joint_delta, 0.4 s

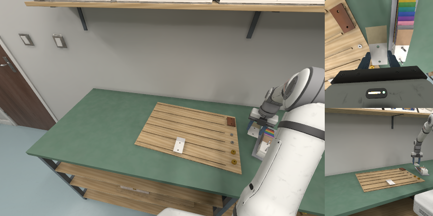R joints 23 35 92 1 53 0, 594 -226 114, 1 1 -100, -39 -92 -1, 49. Torso joints 507. Base. Camera 7 166 698, 75 15 -65, 19 -98 0

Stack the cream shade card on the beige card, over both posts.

R579478551495472468489 B500500500
